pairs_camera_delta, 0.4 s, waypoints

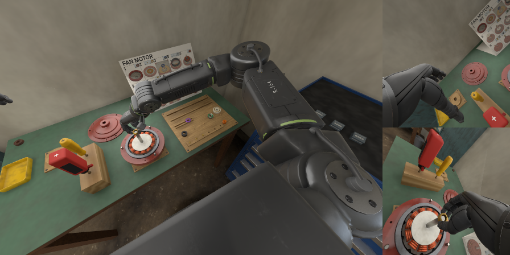R -226 15 515, -1 60 80, -99 -10 7, 16, tips 13 25 104, 20 54 105, 4 54 105, -9 36 47, -18 35 42. L -445 -33 293, 0 60 80, 46 71 -53, 81, tips 13 10 103, 18 -89 104, 3 -90 105, -11 -90 102, -24 -88 86. Base. Camera 563, 0 -60 -80

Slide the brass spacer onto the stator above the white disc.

R: position x=+1 y=+12 z=+16 grip=-15 thumb thumb_x=+1 thumb_y=+12 thumb_z=-3 index index_x=-1 index_y=-5 index_z=-1 middle middle_x=+1 middle_y=-6 middle_z=-2 ring ring_x=+0 ring_y=+0 ring_z=+0 little little_x=+0 little_y=+0 little_z=+0 | L: position x=+0 y=+0 z=+0 rotation rx=+0.0 ry=-0.1 rz=+0.1
